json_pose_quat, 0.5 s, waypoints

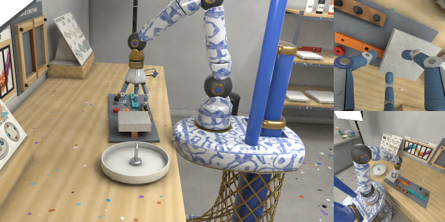R 388 -56 981, -1 2 -100, 5 100 2, 55, tips 0 -35 147, 31 18 147, -31 18 147. Base. Camera 357 1231 1475, -8 -92 -38, -100 5 8
{"arm": {"position": [0.388, -0.056, 0.981], "rotation": [0.005, -0.027, -1.000, -0.012], "gripper": 0.055, "thumb": [0.000, -0.035, 0.147], "index": [0.031, 0.018, 0.147], "middle": [-0.031, 0.018, 0.147]}, "base": [0.000, 0.000, 0.000]}

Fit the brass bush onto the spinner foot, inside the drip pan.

{"arm": {"position": [0.431, -0.246, 0.961], "rotation": [0.000, -0.126, -0.992, -0.009], "middle": [-0.031, 0.018, 0.146]}}
